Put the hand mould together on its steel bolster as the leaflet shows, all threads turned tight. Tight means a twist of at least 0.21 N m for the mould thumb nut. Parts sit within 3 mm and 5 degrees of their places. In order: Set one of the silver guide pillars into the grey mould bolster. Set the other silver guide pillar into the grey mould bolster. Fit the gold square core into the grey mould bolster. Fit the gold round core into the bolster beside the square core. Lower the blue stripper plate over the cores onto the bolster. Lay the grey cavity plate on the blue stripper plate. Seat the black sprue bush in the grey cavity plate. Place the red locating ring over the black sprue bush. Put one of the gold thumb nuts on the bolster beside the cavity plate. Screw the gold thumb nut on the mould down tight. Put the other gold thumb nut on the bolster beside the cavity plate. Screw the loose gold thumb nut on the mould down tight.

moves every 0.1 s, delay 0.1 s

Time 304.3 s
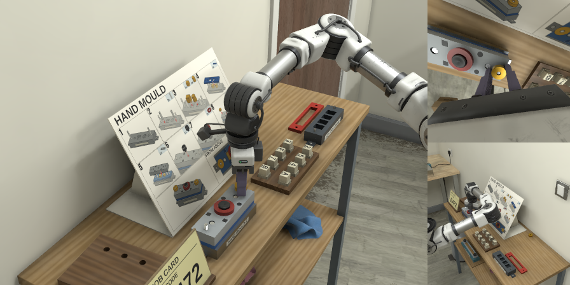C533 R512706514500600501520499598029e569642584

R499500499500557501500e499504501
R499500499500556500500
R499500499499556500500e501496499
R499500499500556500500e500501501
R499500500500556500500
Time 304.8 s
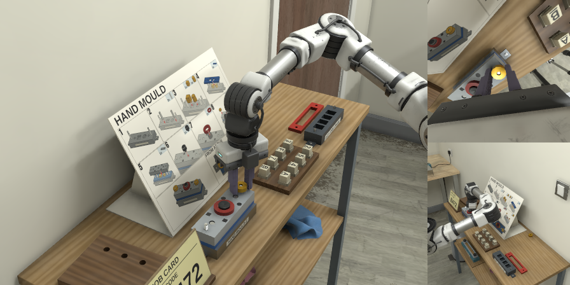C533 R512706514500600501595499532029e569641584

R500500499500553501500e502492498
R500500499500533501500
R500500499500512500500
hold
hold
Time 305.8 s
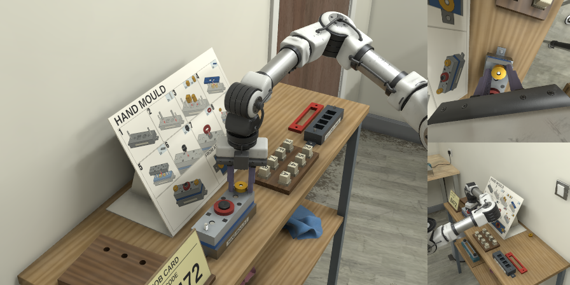C533 R512706514500600500599500510039e569641584

R500500500500448500500
R500500500501448500500
R500500500501448500500
R500500500500448500500
R500500500500448500500e497517503
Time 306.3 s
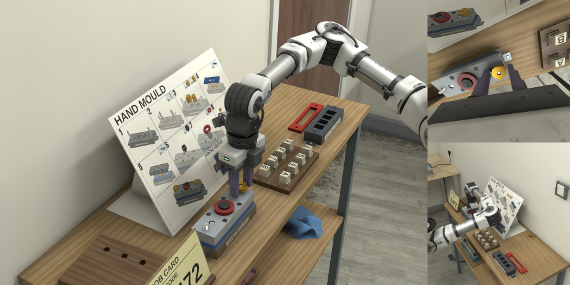C533 R512706514500600501548500588039e568648585

R500500500500447500500
R500501500500447500500
R500500500500448500500
R500500500500448500500
R500500500500448500500
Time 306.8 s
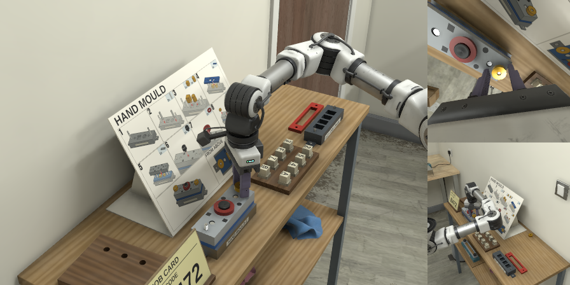C533 R512706514500600500454500589039e566655586

R500500500500448500500
R500500500500448500500
R500500500500448500500
R500500500500447500500
R500500500500447500500e498511500
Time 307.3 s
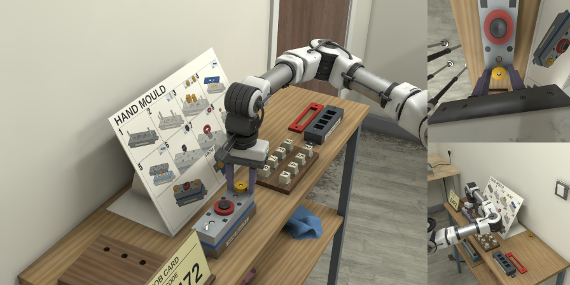C533 R512706514500600500401500512039e565659586

R500500500500448500500
R500500500500448500500
R500500500501448500500e501493500
R500500500501448500500e502491501
R500500500500448500500
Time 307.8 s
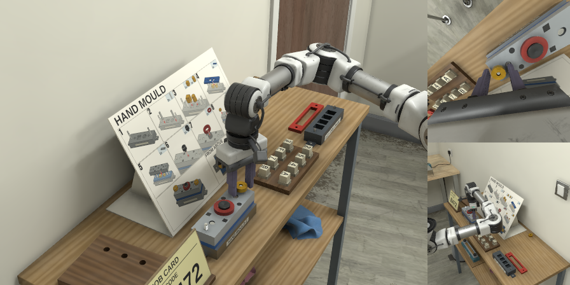C533 R512706514500600501434501425039e565660586

R500501500500447500500
R500500500500447500500
R500500500500448500500
R500500500500448500500e502493501
R500500500500451500461
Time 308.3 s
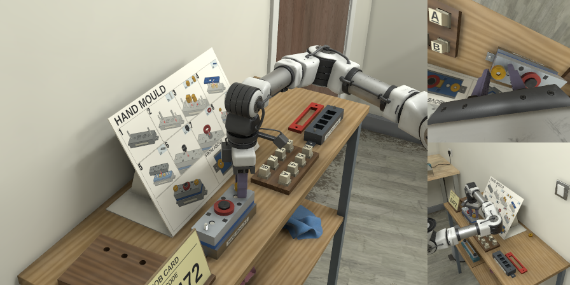C533 R512706514500600500525500403039e565661586

R500499501500468500500e501495500
R500500500500486500500
hold
hold
R500500500
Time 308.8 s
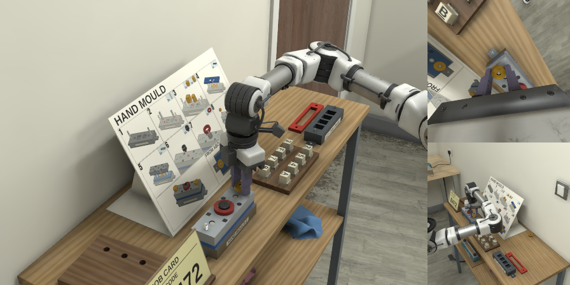C533 R512706514500600500552500415028e565660586

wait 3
R500500500500521500500
R500500500500542500500
R500500500500550500500
R500500500500550500500
R500500500500551500500
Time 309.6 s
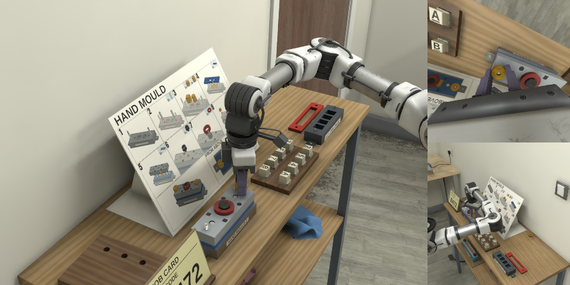C533 R512706514500600500488500401028e566656586

R500500500500551500500
R500500499500551500500
R500500499500551500500
R500500499500551500500
R500500500499551500500
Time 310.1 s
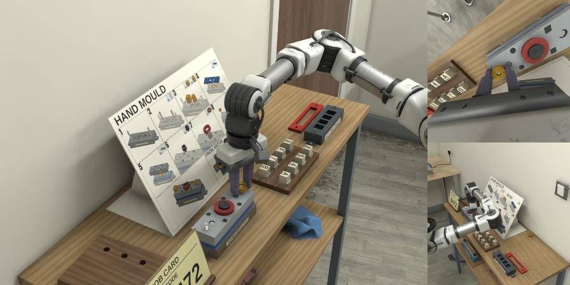C533 R512706514500600501412501452027e567651585

R500500500499551500500
R500500499500551500500
R500500499500550501500
R500500499500550501500
R500500499500551501500
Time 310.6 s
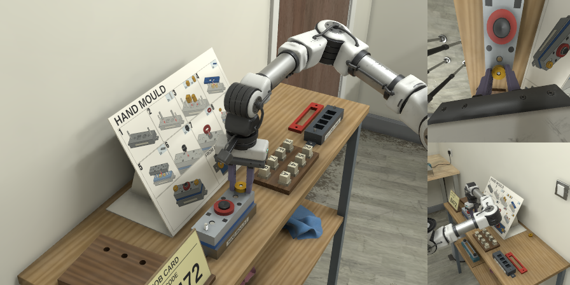C533 R512706514500600501410500543027e568644584

R500500499500549501500
R500500499500537501500
R500500499500525501500
R500500499500519501500e499504501
R500500499500518501500e497512503
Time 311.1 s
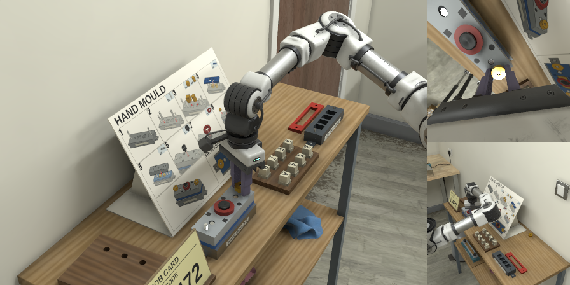C533 R512706514500600500453500588027e569641584

R500500499500517501500
R500500499500517501500
R500500499500518500500
R500500499500518500500
R500500499500517500500
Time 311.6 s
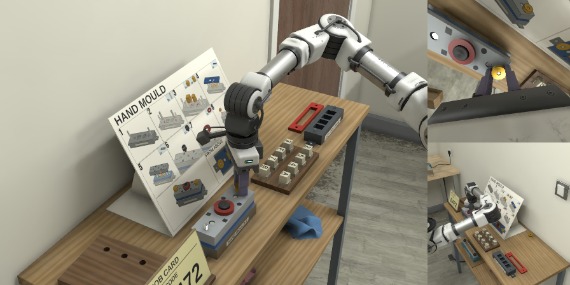C533 R512706514500600500484500599027e569641584

R500500499500517500500
R500500499500518500500e500499499
R500500499500518500500e499505501
R500500499500517500500e497512503
R500500499500517500500
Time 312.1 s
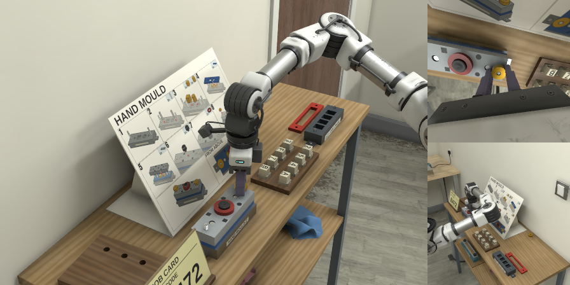C533 R512706514500600500517500599027e569642584

R500500499500518500500
R500500499500518500500
R500500499500518500500
R500500500500493500500
hold
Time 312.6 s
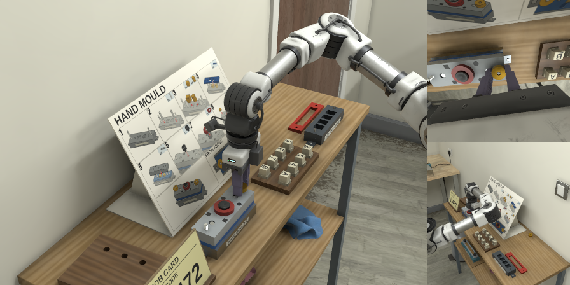C533 R512706514500600500536500593027e569641584

hold
hold
hold
R500500500500507500500
R500500500500514500500
R500500500500512500500
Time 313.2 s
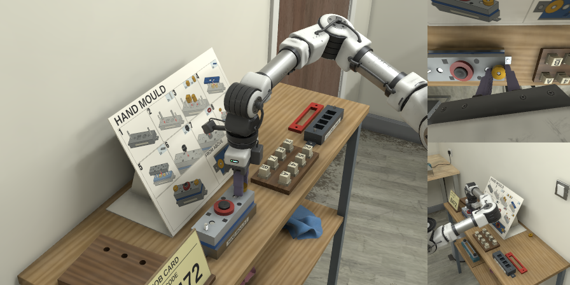C533 R512706514500600500537500593027e569641584

hold
hold
R500500500500502500515
hold
hold
hold
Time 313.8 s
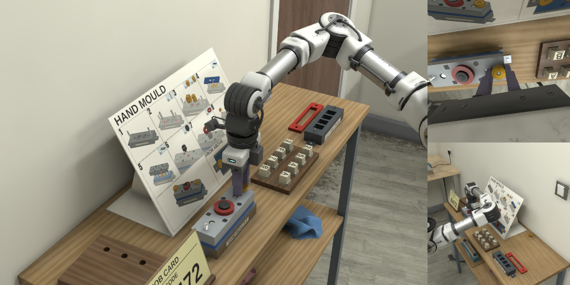C533 R512706514500600500543500590037e569640584

hold
hold
R500488500e500511502
R501476503e502511504
R504476516501499502500e513501510
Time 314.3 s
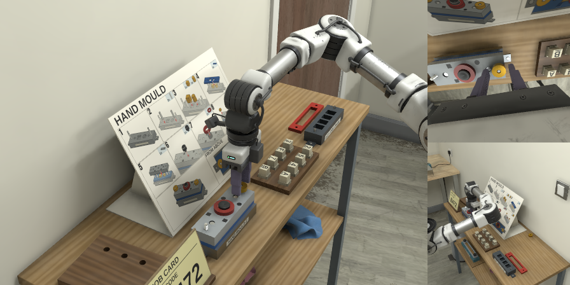C533 R512701514500600500544500590042e570643584

R508482530502499504508
R513489542503498505500
R515494549503498506500
R516498552503498506500
R516499552503498507500
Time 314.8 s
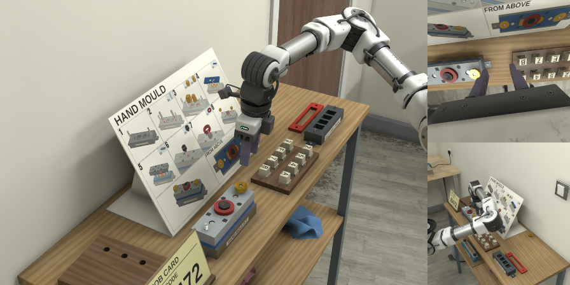C533 R519695537490599505541500591050e589641597

R515499552503498507500
R515499552503498506500
R516500553503498506500e550514517
R516500553503498507500
R514500553503498507500
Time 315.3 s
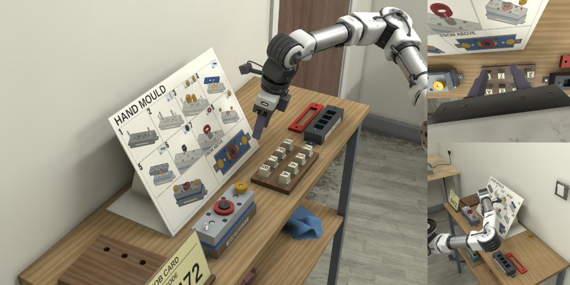C533 R527695565477597509537500593050e617647607

R512500553503498507500
R508502553503498507500
R503504554503498508500
R494506553504498509500
R484508551504498509500
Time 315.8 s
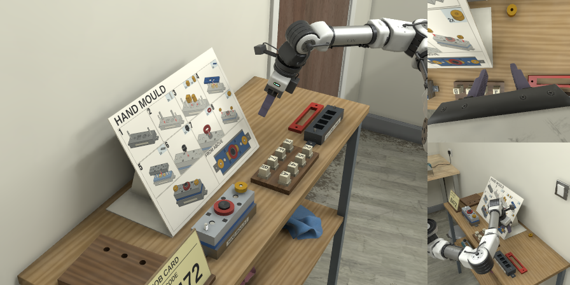C533 R529696594463592513533500594050e638657609

R472512543503498508500
R462515535503498508500
R455516528503498508500
R453518523502498507500
R457519518502498506500
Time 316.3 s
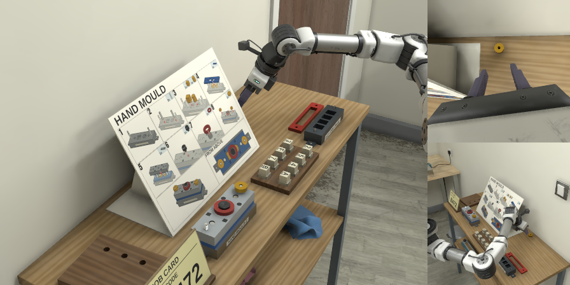C533 R510704612450585515529500596050e629667611

R464519514502499505500
R476519508501500504500
R486517504501500502500
R493510501
R497503500
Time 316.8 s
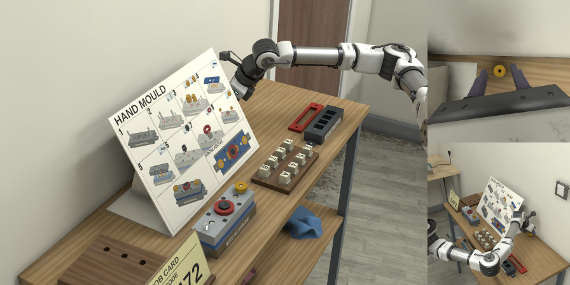C533 R498713617445582516528500596050e621673611

hold
hold
R499507499500499501500
R498514499
R498516500
R499513500
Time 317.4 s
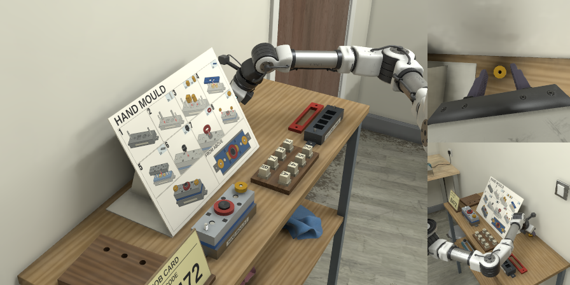C533 R498717617445582516527500596050e621676611

R500508500
R500503500
hold
R500500500500500500460
R500500500500500500460
R500500500500500500460
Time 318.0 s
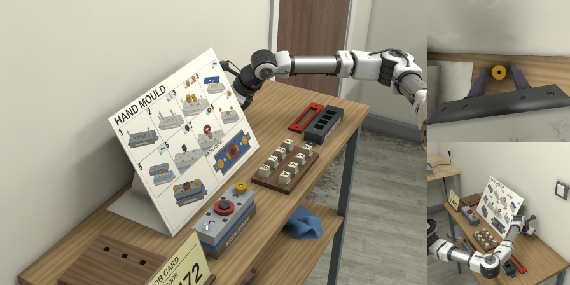C533 R497720617444582516527500596050e621677611

hold
R500500500500500500460
R500500500500500500468
hold
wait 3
R502488499
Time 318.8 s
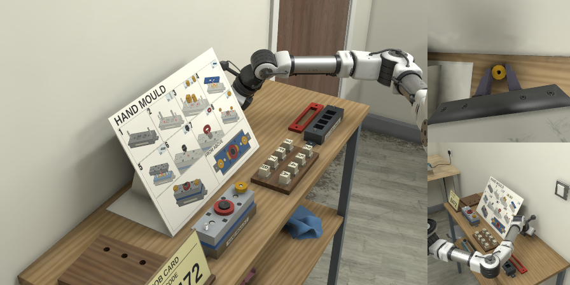C533 R497720617444582516527500596029e621677611

R506476497
R515472493500499500500
R525474489500497500500
R534475484500496500500
R541475480500496500500
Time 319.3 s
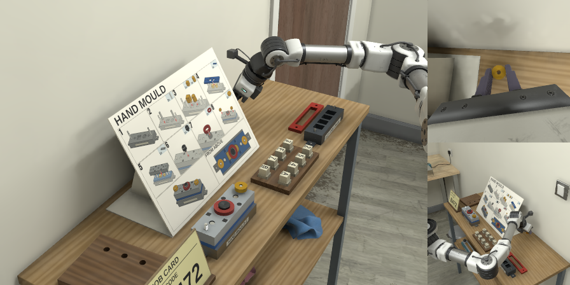C533 R508707612444582514524499597029e630671611

R544477476499495500500e540495496
R542479472499495499500e537497495
R534482464500494499500e527495495
R524484456500493500500e518493496
R512488449500493500500
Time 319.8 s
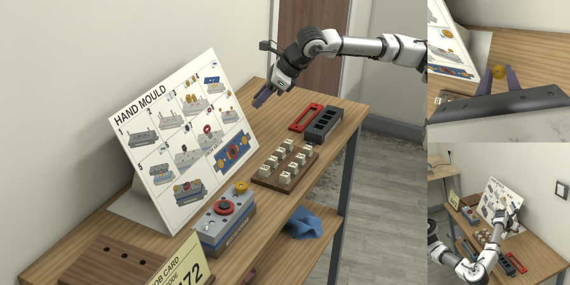C533 R527696595443582509514500599029e647668609

R502492446500494500500
R492495445499494499500
R486497446499494500500
R482499447500495500500
R481500448500495500500
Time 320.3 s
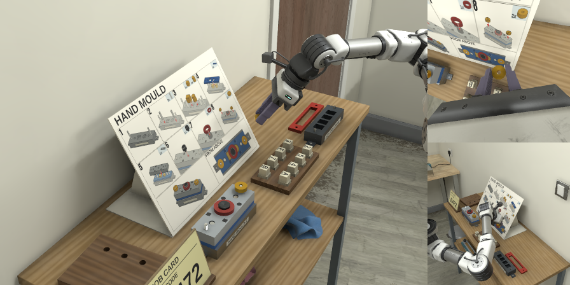C533 R523693566443582503504500600029e634661610

R480500448500495500500
R480500448499495500500
R480499448499495500500
R480499449500495500500
R480500448500495500500
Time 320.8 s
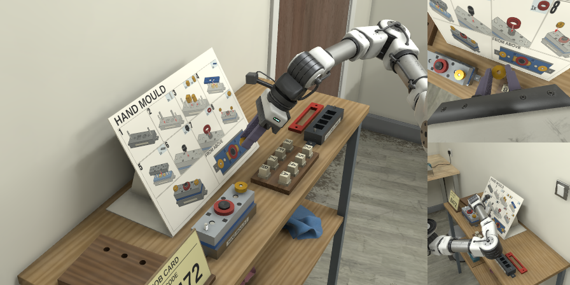C533 R513693538443582497495500600029e607653607

R480500448500495501500
R480500449500495501500
R481500449500495500500
R481499448499495500500
R481500448499495500500
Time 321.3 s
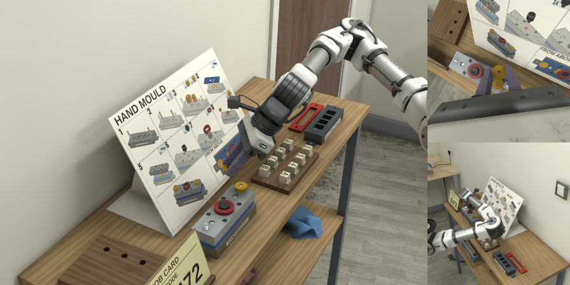C533 R502693510443582492486500599029e580648594

R480501449500495500500
R481502450500495500500
R483504454500495501500
R485507461500496501500
R490510472
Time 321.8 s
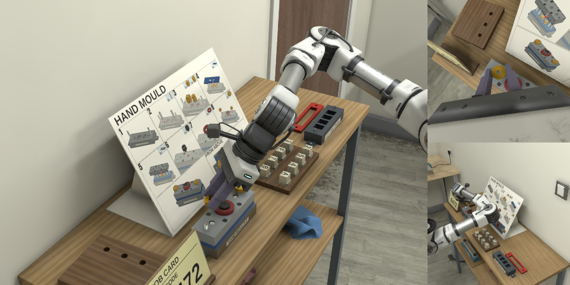C533 R492695485444582488477499597029e560648576

R494513484500498500500
R497509493
hold
hold
hold
R501500501
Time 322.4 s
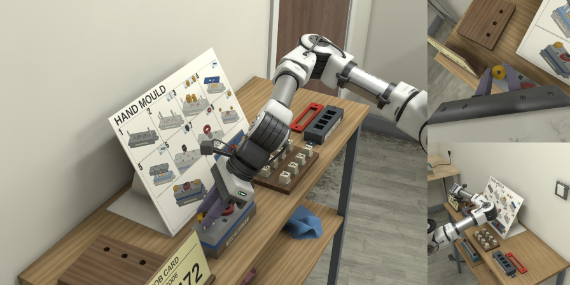C533 R491699481444582487476499597029e557650573

R502502501499500500500
R502503501
R501504501
R500504501
R500504500
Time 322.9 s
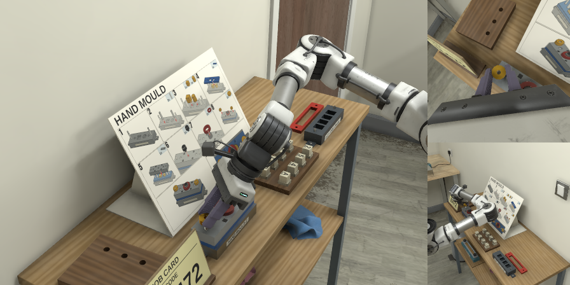C533 R491701481444582486476500597029e557651574

R500505500
R500505500
R500504500
hold
hold
